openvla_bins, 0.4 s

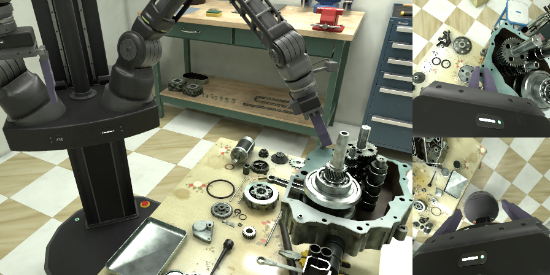R -381 -74 698, 1 85 53, -95 17 -25, 110. L 311 5 881, 47 81 34, -15 46 -88, 11. Camera 1421, -1 -85 -53

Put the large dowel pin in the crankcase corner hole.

128 128 128 128 128 128 255 129 130 127 142 125 132 0
